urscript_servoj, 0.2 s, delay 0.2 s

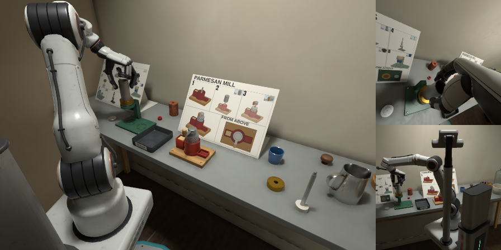R joints -32 17 84 -67 98 65, 615 189 1049, -2 -1 -100, 55 -84 -1, 53, tips 21 29 176, 34 103 178, 9 104 178, -14 59 85, -30 56 78. Torso joints 434. Base. Camera -266 -343 1388, 84 20 -51, 22 -98 -1
servoj([-0.5533, 0.2976, 1.4609, -1.1691, 1.7076, 1.1270])
rq_move(156)
set_thumb([0.021, 0.029, 0.176])
set_index([0.034, 0.103, 0.178])
set_middle([0.009, 0.104, 0.178])
set_ring([-0.014, 0.059, 0.085])
set_little([-0.030, 0.056, 0.078])
set_torso([0.434])
set_base([0.000, 0.000, 0.0000])

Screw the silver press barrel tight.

servoj([-0.4549, 0.0671, 1.7491, -0.8310, 1.0633, 0.7191])
rq_move(155)
set_index([0.034, 0.104, 0.178])
set_ring([-0.014, 0.057, 0.092])
set_little([-0.030, 0.056, 0.084])
set_base([0.000, 0.000, 0.0001])
